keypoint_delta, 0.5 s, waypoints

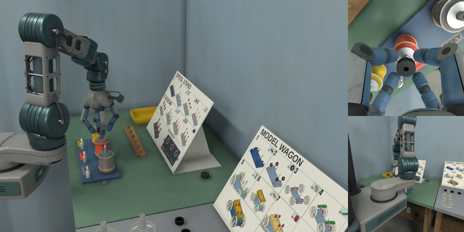R -282 613 1339, -1 100 0, -93 -1 -36, 39, tips 0 -29 157, 29 0 157, 0 29 157, -29 0 157. Base. Camera 1544, 0 39 92, 100 0 0

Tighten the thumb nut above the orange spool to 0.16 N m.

R500501500493499498508499503t500504500i496500500m500496500r505500500
